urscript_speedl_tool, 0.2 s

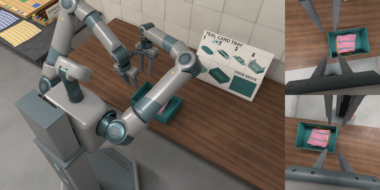R -23 1088 1087, -6 98 -18, -81 6 58, 46. L -97 1087 981, 15 98 12, 81 -5 -58, 46. Base. Camera 1257, -3 77 64, 100 4 0

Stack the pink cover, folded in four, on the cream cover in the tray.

speedl(in_tool([0.004, -0.095, 0.016, -0.07, -0.11, -0.01]), a=5) # right
rq_move(180) # right
speedl(in_tool([-0.015, -0.145, -0.047, 0.06, -0.07, 0.01]), a=5) # left
rq_move(136) # left
set_base([0.000, 0.000, 0.00])
